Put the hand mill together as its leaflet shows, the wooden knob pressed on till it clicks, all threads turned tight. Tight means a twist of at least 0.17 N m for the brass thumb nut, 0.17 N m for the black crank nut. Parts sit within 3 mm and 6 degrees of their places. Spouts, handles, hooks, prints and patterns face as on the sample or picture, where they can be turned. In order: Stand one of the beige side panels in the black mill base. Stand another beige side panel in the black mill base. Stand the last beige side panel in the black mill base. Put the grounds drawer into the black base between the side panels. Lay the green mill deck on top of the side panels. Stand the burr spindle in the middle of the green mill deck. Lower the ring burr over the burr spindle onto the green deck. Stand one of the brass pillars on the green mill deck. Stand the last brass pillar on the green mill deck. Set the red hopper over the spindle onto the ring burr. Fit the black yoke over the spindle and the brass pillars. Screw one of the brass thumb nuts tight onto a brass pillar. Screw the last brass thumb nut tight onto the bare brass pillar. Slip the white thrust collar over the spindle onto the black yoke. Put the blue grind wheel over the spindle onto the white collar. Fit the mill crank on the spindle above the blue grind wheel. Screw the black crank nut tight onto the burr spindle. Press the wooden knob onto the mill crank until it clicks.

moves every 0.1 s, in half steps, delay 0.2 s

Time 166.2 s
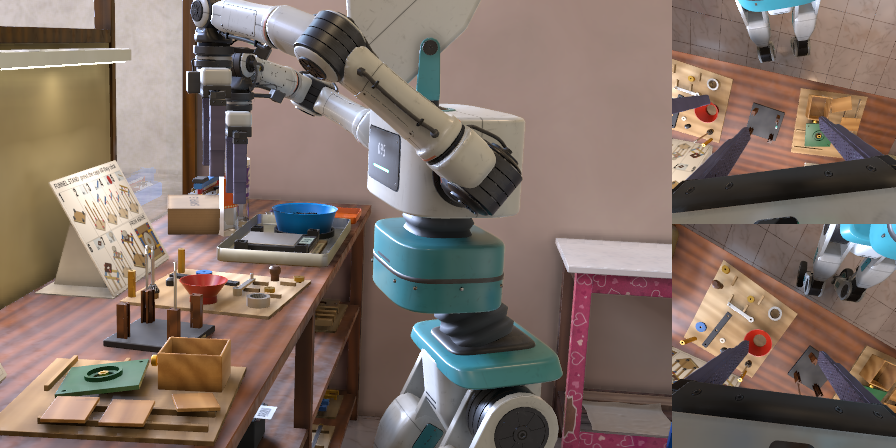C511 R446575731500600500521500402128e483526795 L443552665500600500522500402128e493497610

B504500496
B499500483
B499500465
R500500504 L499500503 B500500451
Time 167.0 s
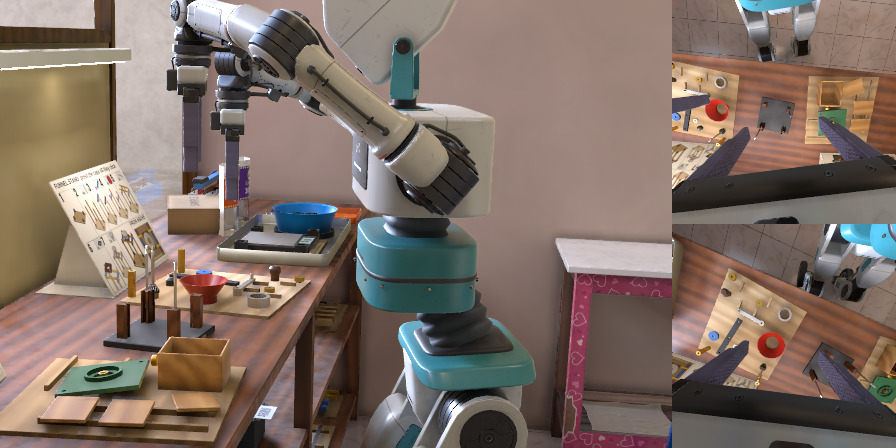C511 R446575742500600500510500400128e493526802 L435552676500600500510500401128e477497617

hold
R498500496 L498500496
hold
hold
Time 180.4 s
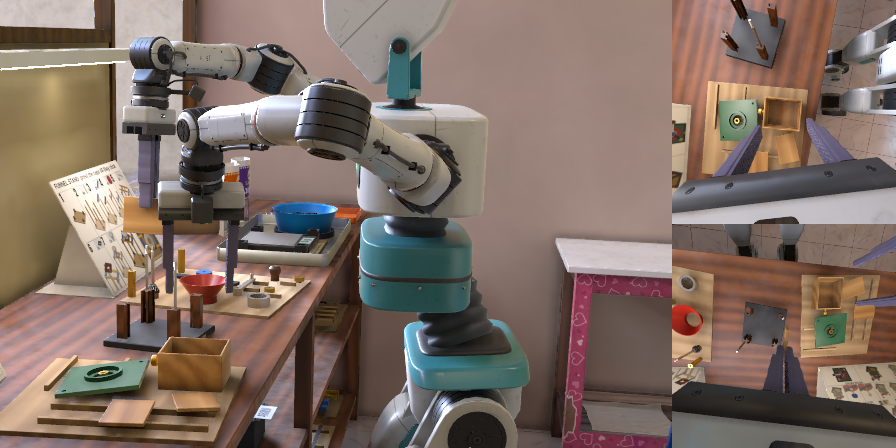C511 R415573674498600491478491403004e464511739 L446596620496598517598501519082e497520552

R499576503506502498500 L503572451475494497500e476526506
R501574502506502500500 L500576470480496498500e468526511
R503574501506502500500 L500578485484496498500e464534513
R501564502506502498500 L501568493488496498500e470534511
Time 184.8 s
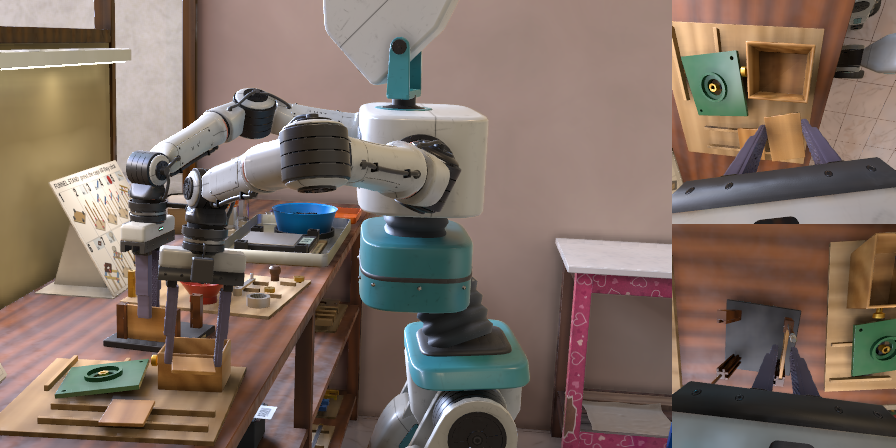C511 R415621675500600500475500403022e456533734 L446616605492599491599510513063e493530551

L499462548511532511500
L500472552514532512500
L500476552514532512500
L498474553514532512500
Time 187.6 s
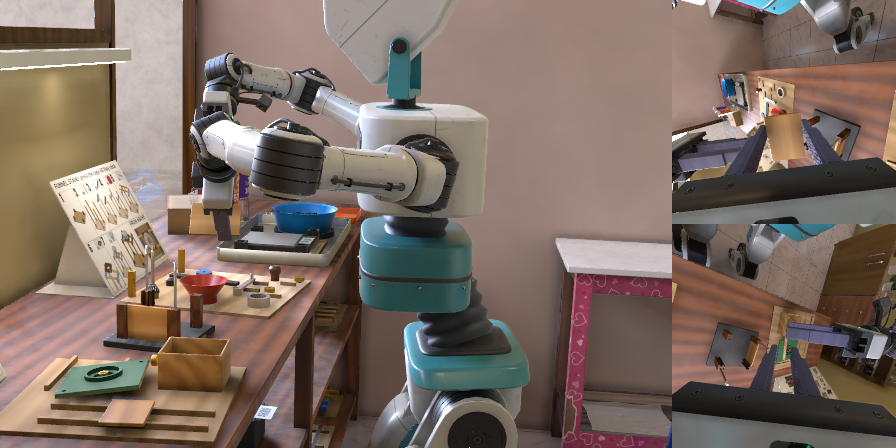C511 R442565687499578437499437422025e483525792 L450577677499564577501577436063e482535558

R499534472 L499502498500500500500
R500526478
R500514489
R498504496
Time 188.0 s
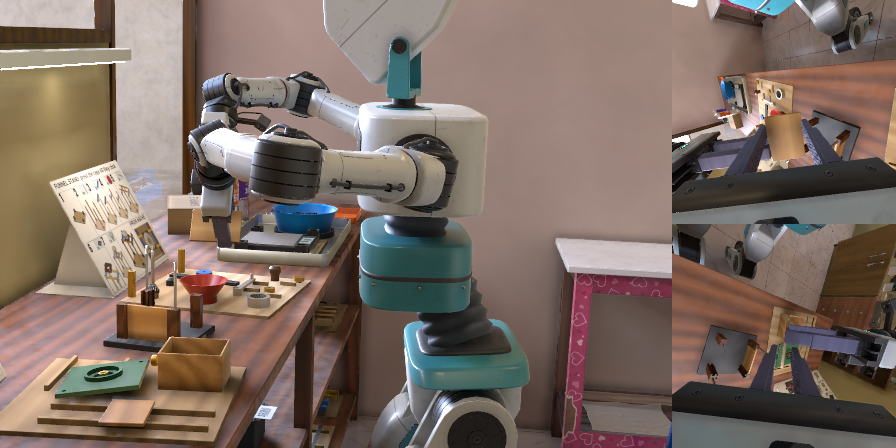C511 R442574681500577436499436423025e479526789 L450579677500564577500577436063e482536558

hold
R500500500500500500475
hold
hold
hold
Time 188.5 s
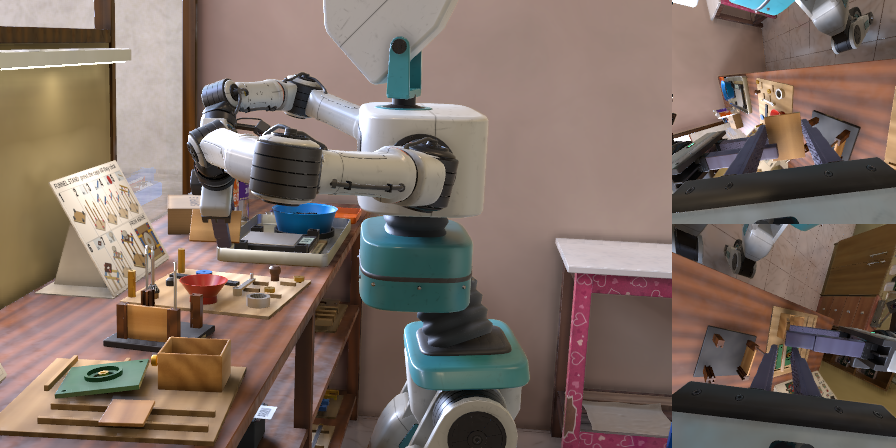C511 R442576679500577436499436423025e478527788 L450579677500564577500577436063e482536557

hold
hold
hold
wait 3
L500500500500500500528
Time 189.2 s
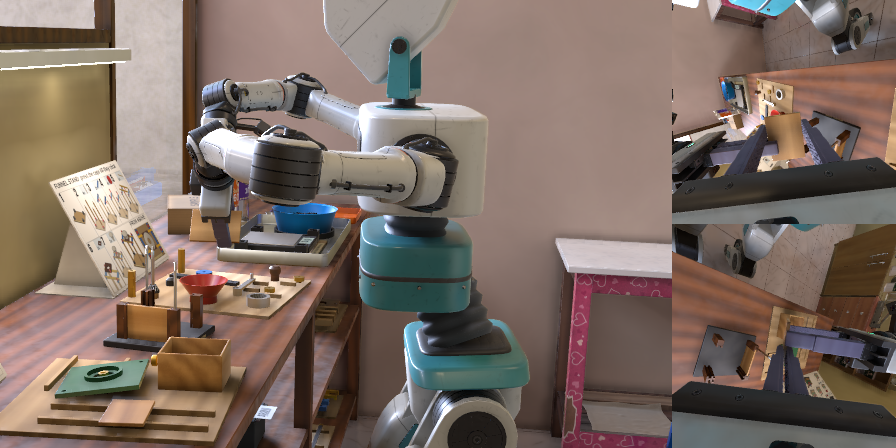C511 R442576679500577436500436423004e478527789 L450579677501564577500577436063e482536558

hold
hold
hold
hold
hold
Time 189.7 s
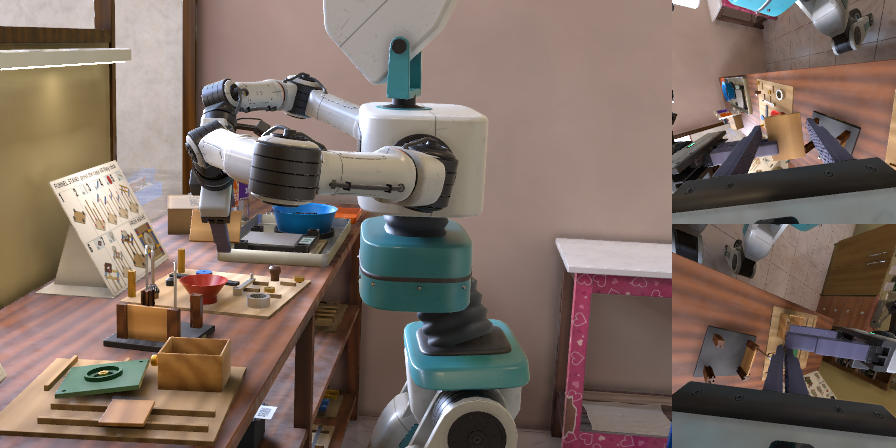C511 R442576679500577436499436423004e478527789 L450579677501564577500577436091e482536558

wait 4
L500496496
L500490489
R495504504503502501500 L499484481
R489510511508504499500 L499480477
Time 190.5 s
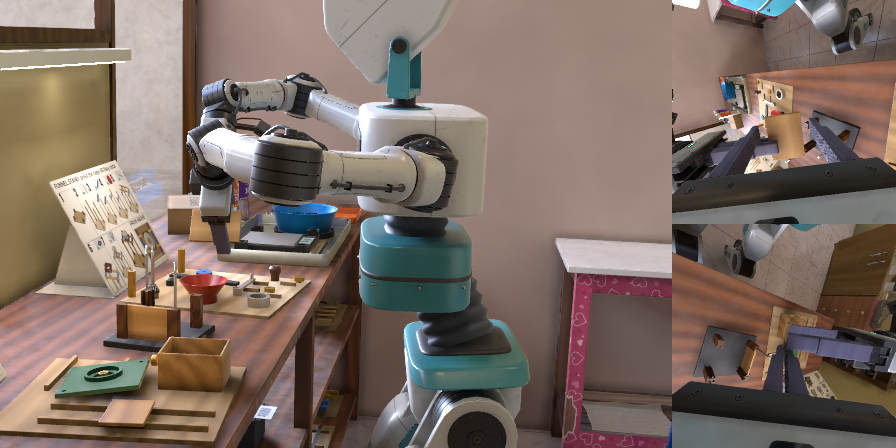C511 R442576679500577436499436423004e478527788 L450579676501564577500577436091e482536557

R477518518516506498500 L497486473498500501516
R466526527527508497500 L494500470496500500500
R460530534533510497500 L489516459489500500500
R456532540535512496500 L482528442483500501500
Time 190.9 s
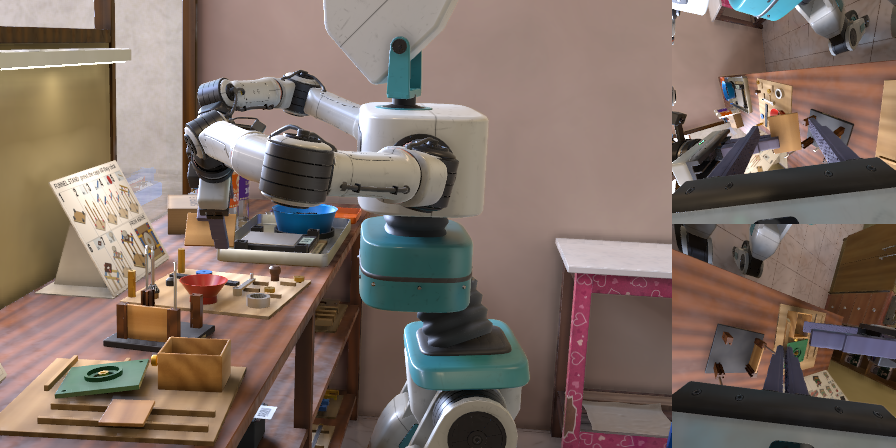C511 R439579682499582443496443418004e477525787 L450576671501565576500576435091e486536555

R456534540535512496500 L477534425478500500500
R456534540533512497500 L474540411476500499500
R456532540533512497500 L471542404472500501500e521492487
R457532542535512496500 L470542402472500501500
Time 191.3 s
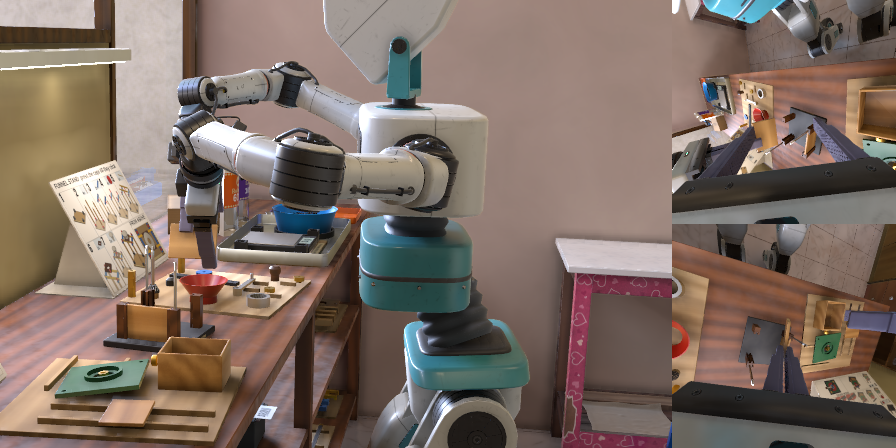C511 R429586691498594466487466407004e472520778 L446582657500574567500567426107e489537552

R462540538533512497500 L470540402472500501500
R470552528530510498500 L472544401471500499500
R484552518523508497500 L472544401471498499500
R493542509514504498500 L470540402472498501500
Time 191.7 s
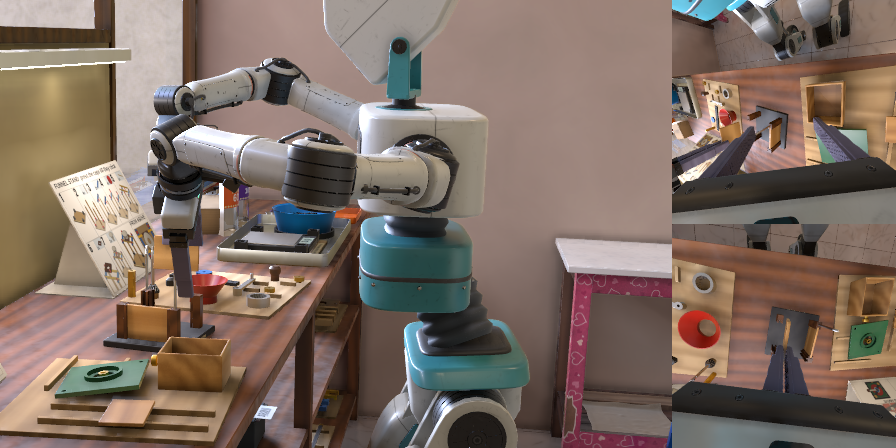C511 R420594699499600491478491403004e467518766 L439591636500586551499551414107e493536550

R499526503506502500500 L470540402472500501500e504494498
R500512500 L472540401472500501500
L472538401470500502500
L472540401470500500500
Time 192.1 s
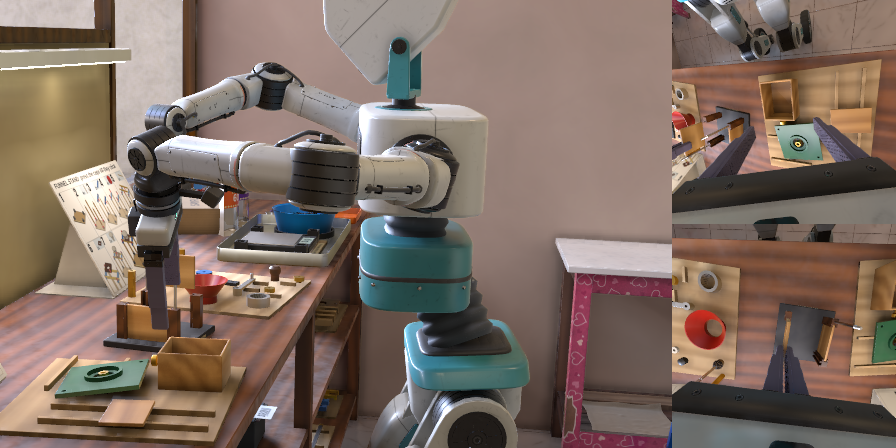C511 R419602701500600501475501403004e463520760 L433600614500595532500532405107e494537549

L472542408472500501500
L473548416475500502500
L480556432478500500500
L489562457483500501500e484506509
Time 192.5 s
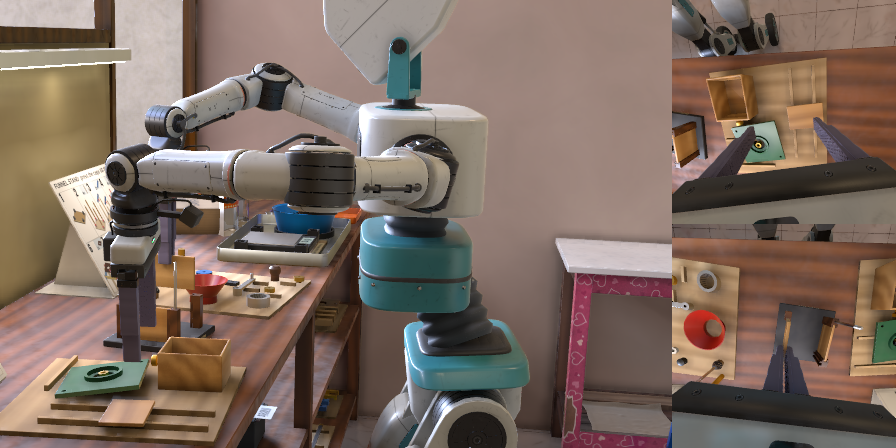C511 R419603701500600500475500403004e463521760 L427609593500599512500512401107e493537549

L493558479487500501500
L497544493
L500528500
L500510500
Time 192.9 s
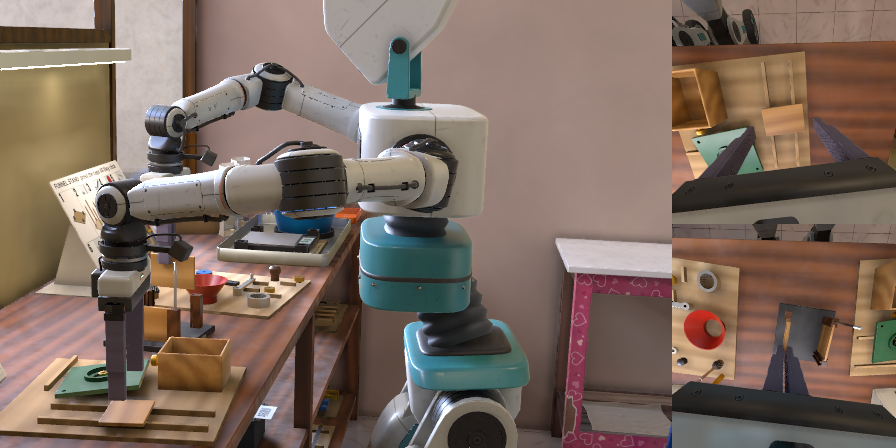C511 R419602701500600500475500403004e463520760 L425622585500600501499501400107e491539551

L500500500498500501500
L500498500
hold
hold
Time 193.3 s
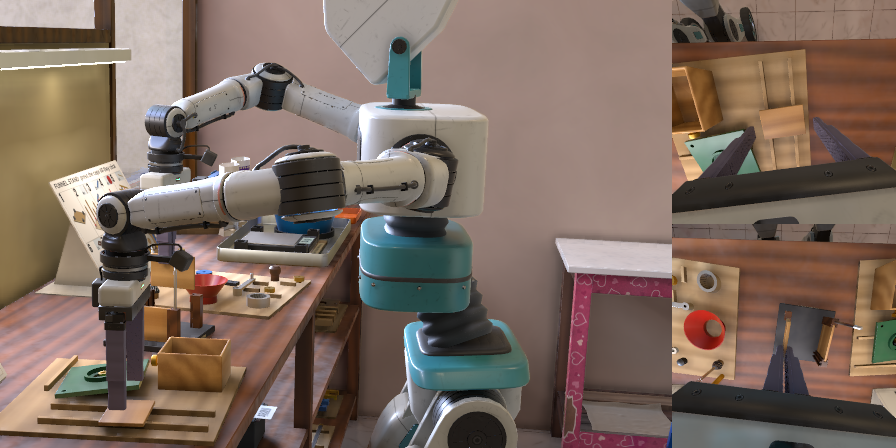C511 R419602701500600500475500403004e463520760 L425624584500600500499500400107e490540551

R499504498
R499508498
R497510499
R498510501
R500510500
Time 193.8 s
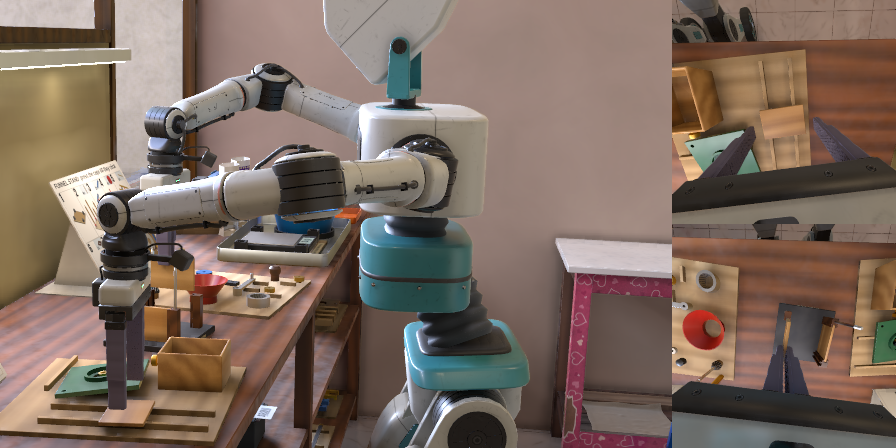C511 R419603701500600500475500403004e463521759 L425624585500600500499500400107e490540551

R502510499
R500510500
hold
R500502500
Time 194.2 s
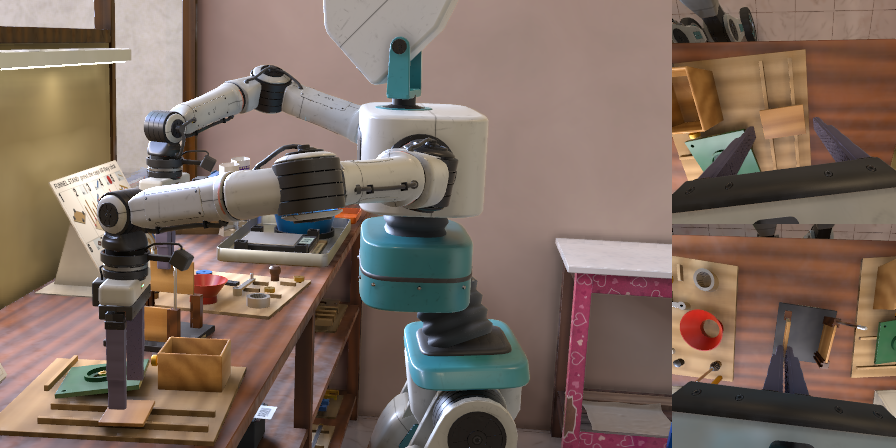C511 R419605701500600500475500403004e463522759 L425624585500600500499500400107e490540551

hold
hold
hold
R499512498499500503500 L501512502
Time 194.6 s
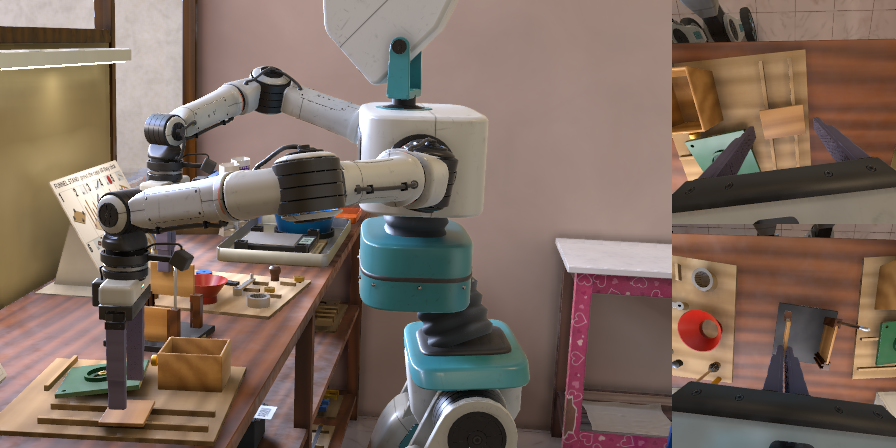C511 R419606701500600500475500403004e462522759 L425624585500600500499500400107e490540551

R499528498 L501522502
R499542498496500502500e496514502 L501530502
R499546498 L500532500
R500544496496502502500 L500528500499500498500
R498538496496502502500 L498520501500500500468
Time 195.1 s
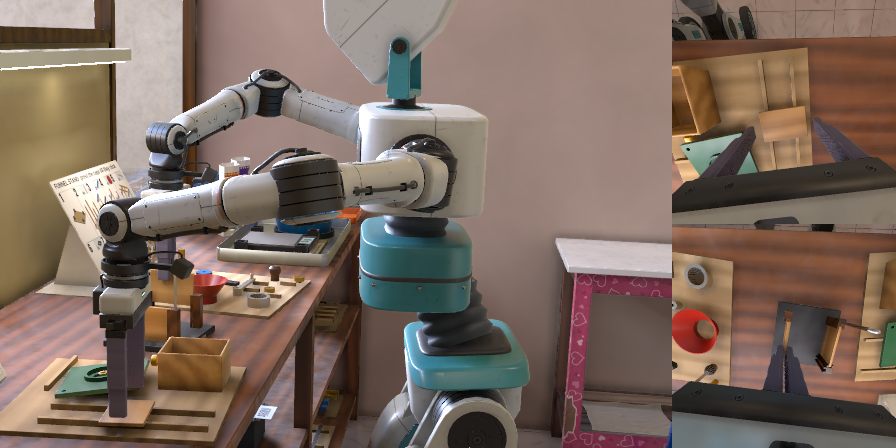C511 R419610701499600500475500403004e462524760 L425627585500600500499500400107e489542552

R498526496 L500510500
R498516496496502502518
R498508496 L500500500
hold
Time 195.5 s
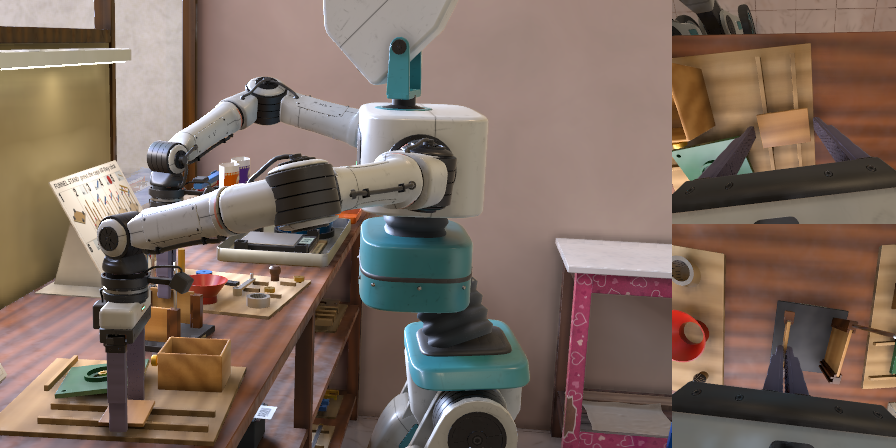C511 R419620701499600498475498403004e461528760 L425632585500600500499500400107e488543552

hold
hold
R500500500
hold
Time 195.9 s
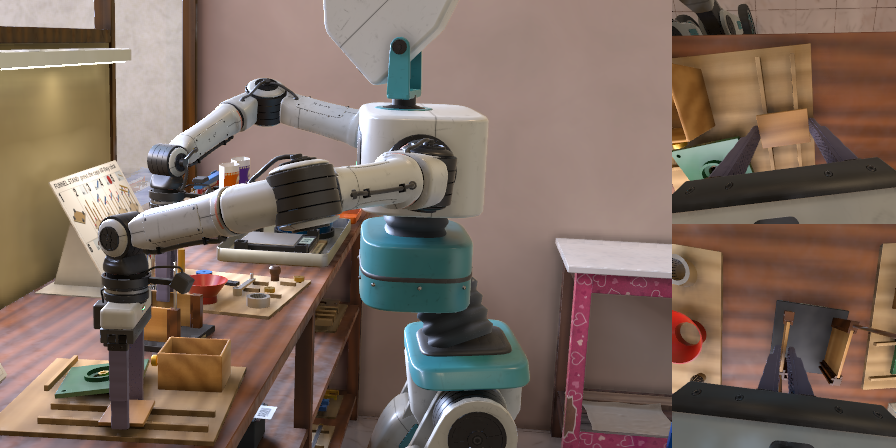C511 R418621700498600497474497403022e461529760 L425632585500600500499500400088e489543552

hold
L500484500501498497500
L500466500501496497500
L502442504500492496500
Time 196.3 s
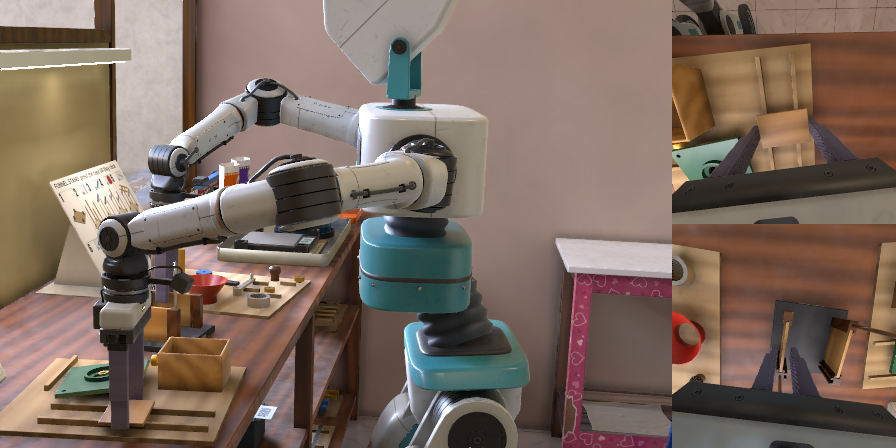C511 R419621700498600497474497403022e461529760 L425632585500600500500500400088e489543552

L505430513503486492500
L512436534506478489500
L515448557509472485500e486480512
L518458568513470484500e479480517
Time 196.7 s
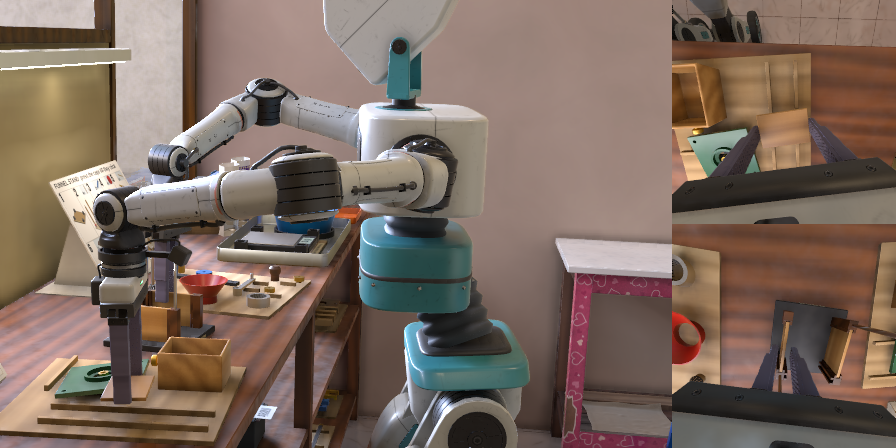C511 R419621700498600497474497404022e461529760 L425621586504600501506501400088e489540552

L520462574515470485500
L520464574515468485500
L518462575516468487500
L518462575515468485500
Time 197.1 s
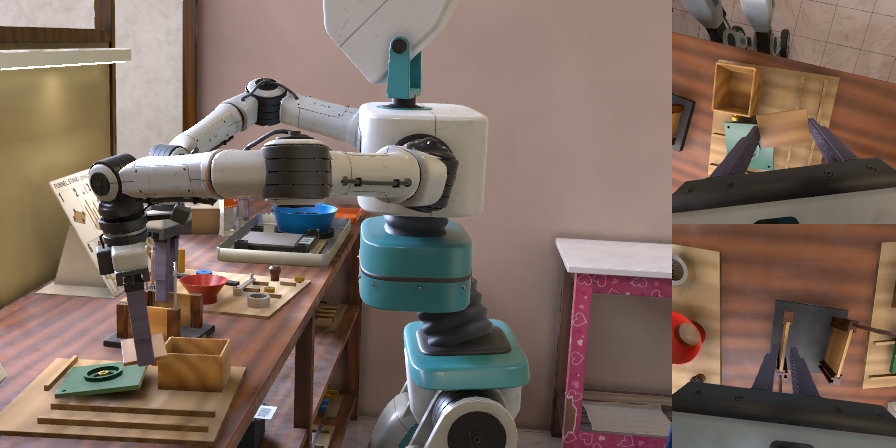C511 R418621700498600497474497404022e461528760 L429611600513598512528508404088e485536555

R500496500 L518464575515470485500
R500484500 L518464575515470485500
R500468500498498501503 L518462575516468487500e499490503
R502444499496498500500 L518462575514468488500e496486506
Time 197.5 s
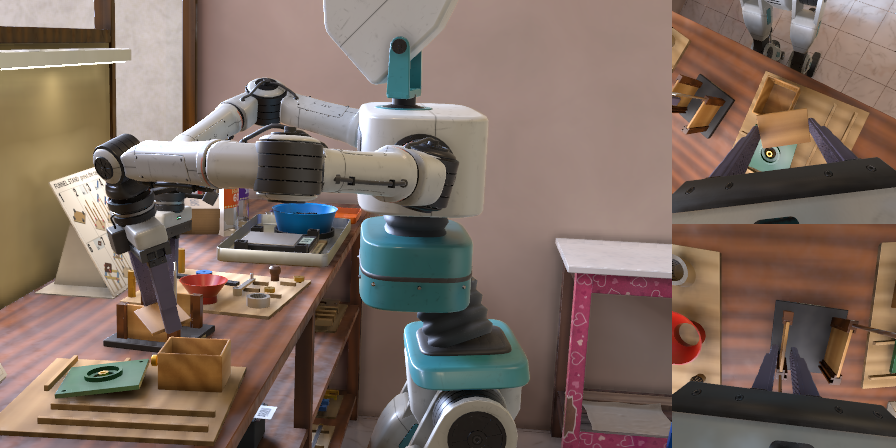C511 R418621700498600497474497404022e461528760 L433603617519595526552513415088e483535557

R507424497490496502500 L518462575514468486500
R522418486482492503500 L516460576515468485500
R537418480475490502503 L516460574516468487500
R545416477468488502500 L516460574516468487500
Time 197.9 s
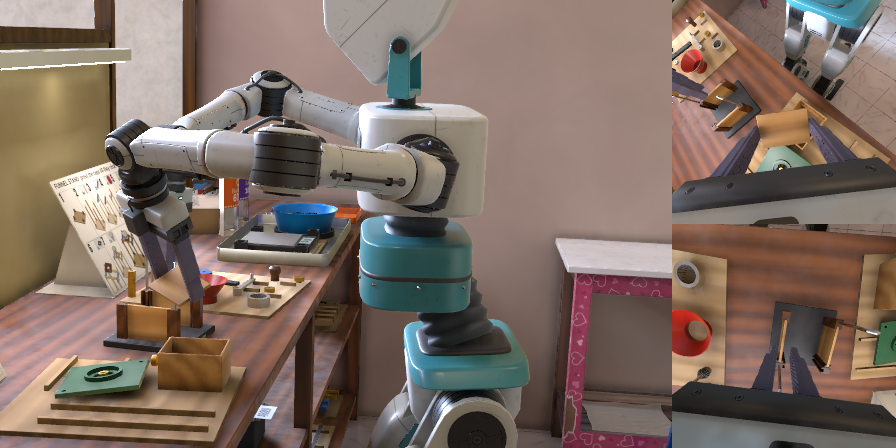C511 R419612700498600494475494403022e464524764 L437596631520590539569515430088e482533558

R549414477467488503500 L514460574515468485500
R551412477467488503500 L514460574515470485500e498488505
R550412475467486503500e542496554 L513460573516470487500e500486504
R550414475467486503500 L515462572516468487500e501490502
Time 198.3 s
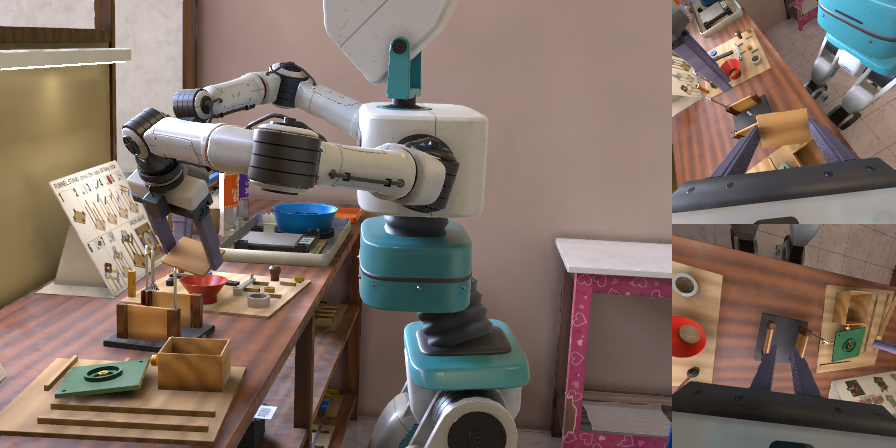C511 R428591695496596471484471406025e472520778 L440586649518582555588513453088e481532559

R550416475468488502500 L515462572515468485500e501488502
R543428480472490501500 L512462571515470485500
R532442484478492500500 L511468567514470488500
R522470491485494500500 L506492552511474491500
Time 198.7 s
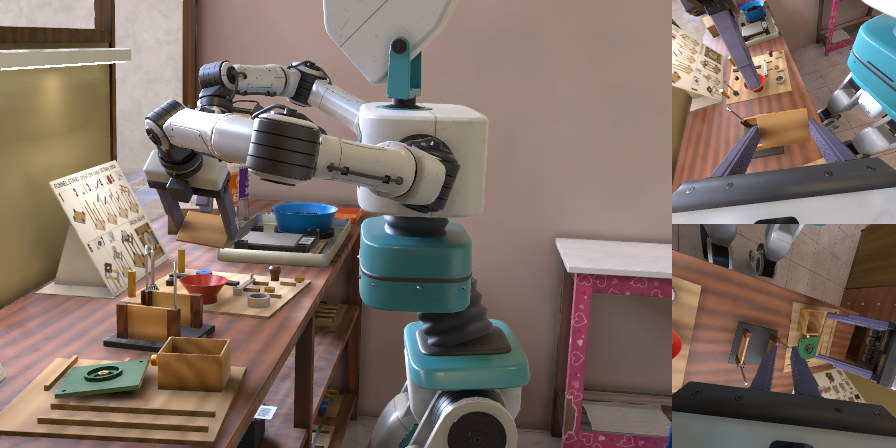C511 R440572690497586448494448415025e481520789 L444577665511573567597507477088e481529560

R514496492489494500500 L505516533510480494500
R507522486493496499500 L502530516509488496500
R502540480496498500500 L500530504506492500500
R500544474 L498518501
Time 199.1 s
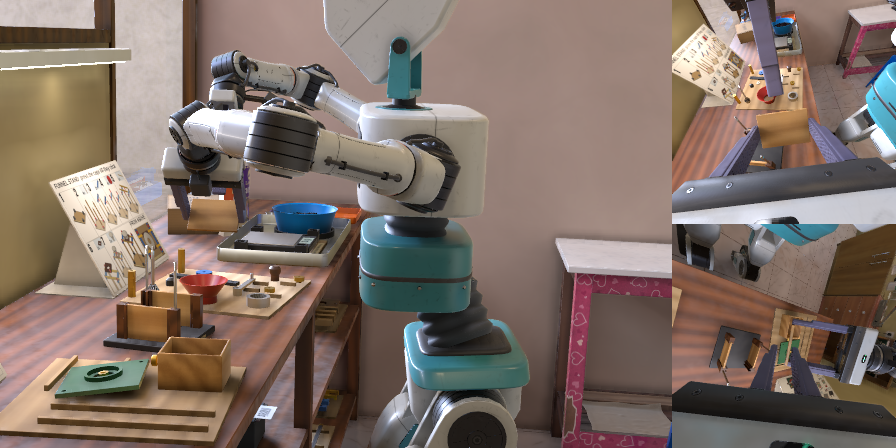C511 R445564688499578438499438422025e484523793 L445575677503566575600500496088e480528561

R499540472 L500506500
R500534474
R500526478
R499512487
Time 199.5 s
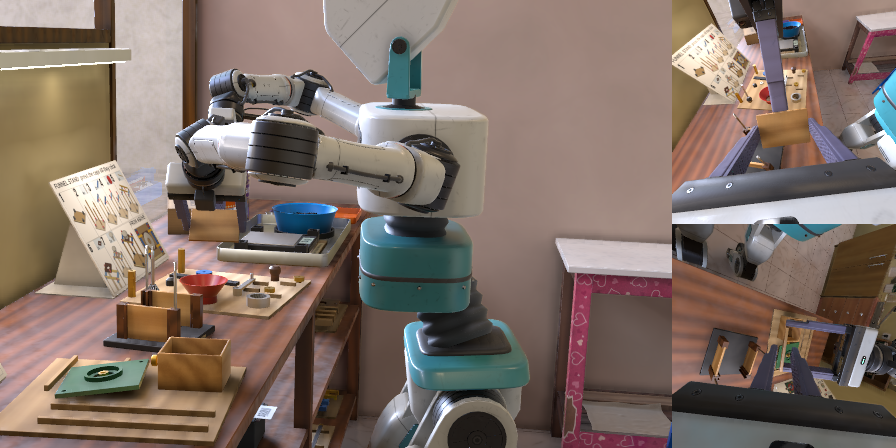C511 R445572683500577436500436423025e481526791 L445579678500564577600500500088e481530560

hold
hold
R501500502500500500475
hold
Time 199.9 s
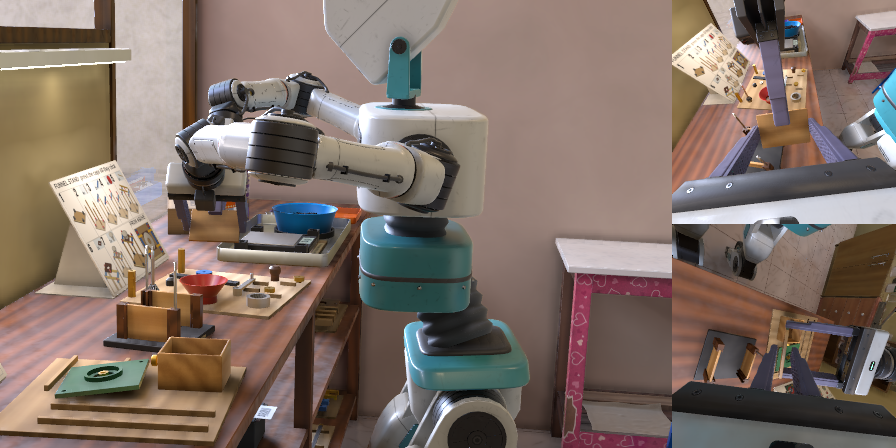C511 R445576679500577436500436423025e479526789 L445579678500564577600500500088e481530560

R500500500
hold
hold
hold
hold
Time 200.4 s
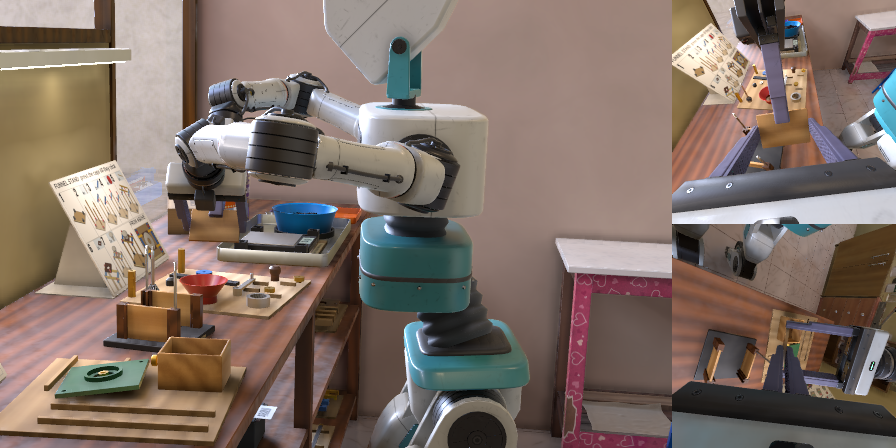C511 R445576679500577436500436423004e479526789 L445579678500564577600500499088e481530560

hold
hold
hold
L500500500500500500528
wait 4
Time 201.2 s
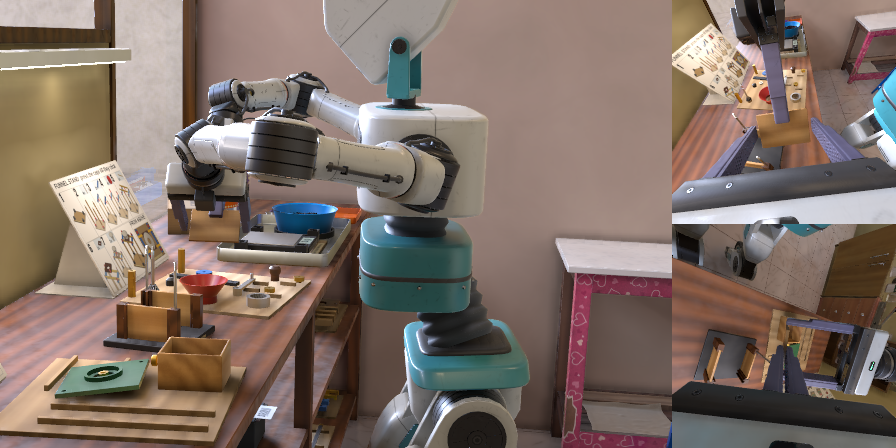C511 R445576679500577436500436423004e479526789 L445579678500564577600500499110e481530560

R500500500
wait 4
L498496496
L500490489
R496498502500498500500 L500484480
R490496502503492503500 L501480476
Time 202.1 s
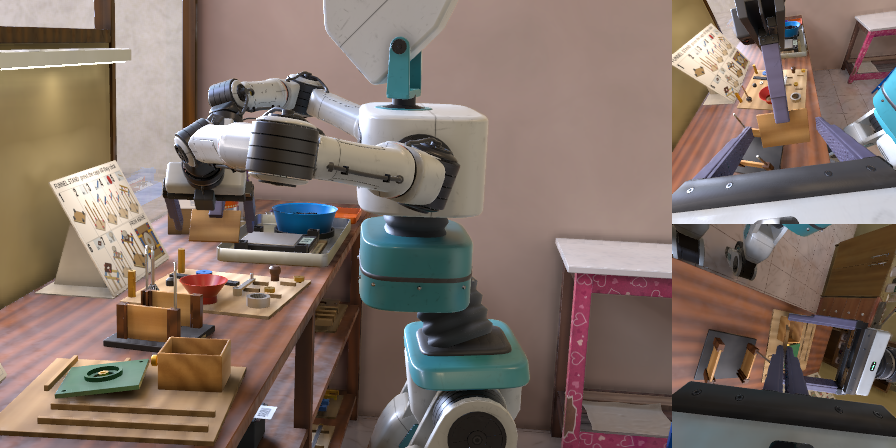C511 R445576679500577436500436423004e479526789 L445579677500564577600500499116e481530560

R480494504509484505500 L497488473496500500460
R471490508511476506500 L493504473489500500460
R465488510514472507500 L487520464483500501460
R461486510515470509500 L484534450472502501500e499478507
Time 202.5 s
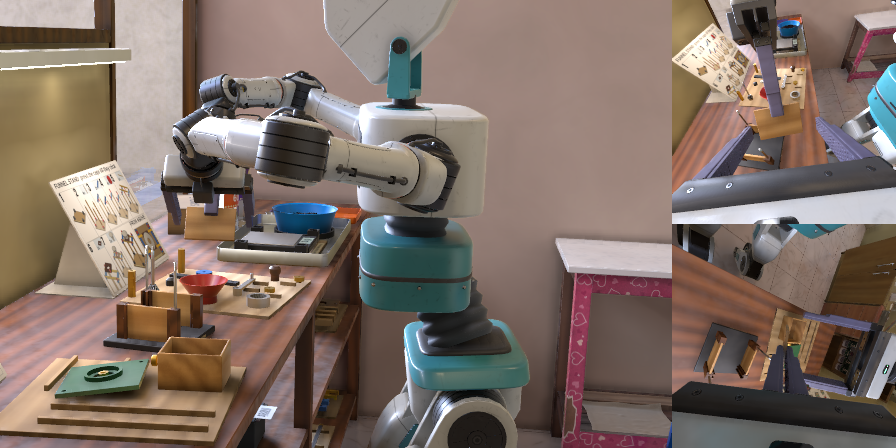C511 R442575680503580440508440421004e477526787 L445576672500566575600500500116e484530557

R461486510515470511500 L480542437465502499460e498472510
R462486512517470510500 L475544430461502501460e493476514
R462486512516468508500 L476546428461502501460e490478517
R459486511515468509500 L476546428461502501460
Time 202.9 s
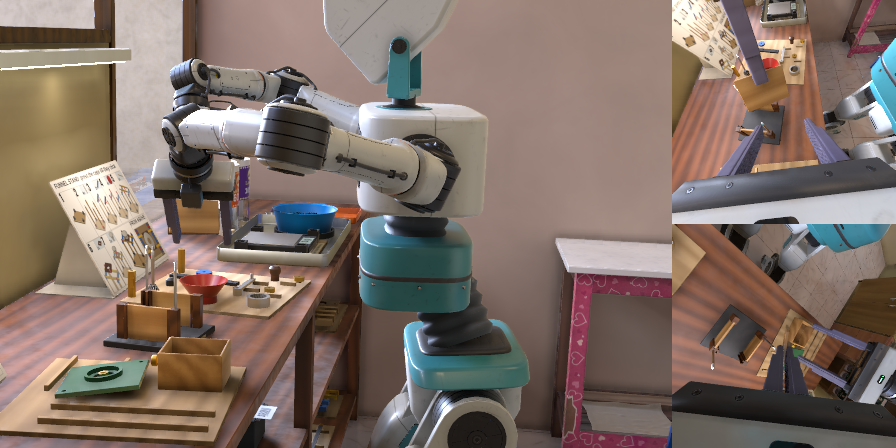C511 R434572683511586451530450419004e471524778 L441583660501580560600500498076e484526558

R459486511515470511500 L476544428461502501468
R460486513515470511500 L475544426460502502500
R460486513515470509500 L476546428460502502500
R459486511515470509500 L477548429461502501500e481484527
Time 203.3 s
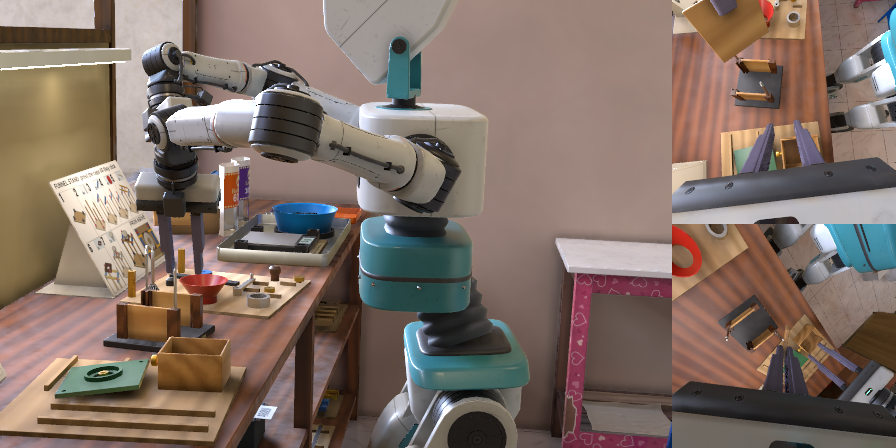C511 R425569685515592464553462424004e465521765 L436593644501594534600500497036e482522562

R459486511517468510500 L482556441466502501500e479490528
R459488511517468510500 L487568460473502503500e475502528
R459496511515470511500 L493566479479500502500
R462508512514470512500 L497550493487500501500
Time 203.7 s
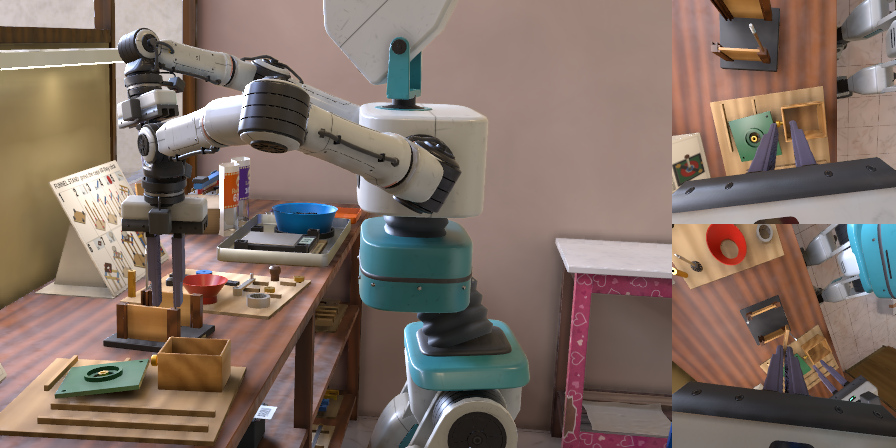C511 R416566688516597479572474435004e462518751 L431605630501600508600500495023e478520567

R468528511514470512500 L499528498
R473550509511470511500 L502512499498500501500
R480566504508474510500
R488574503506480508500
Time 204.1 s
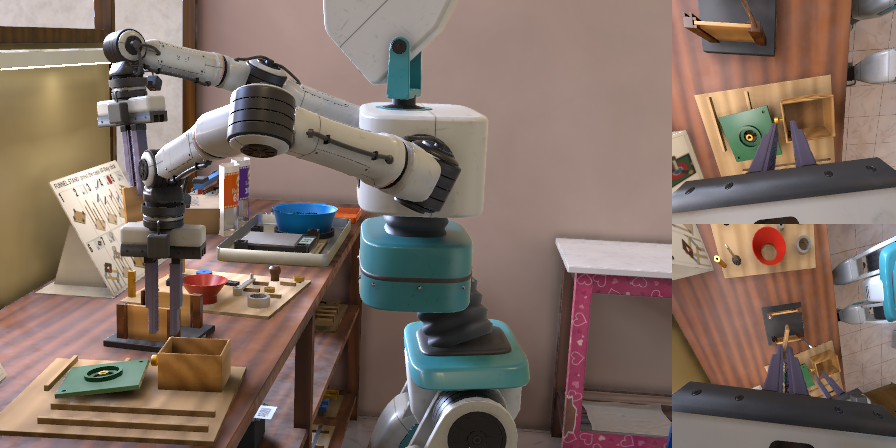C511 R408570690511599493586487451004e460518739 L431614628500600500600500495023e473522572

R494576502504484509500
R498576501501486508500
R499574503501488508500e495522524
R498574501502488506500e496520512
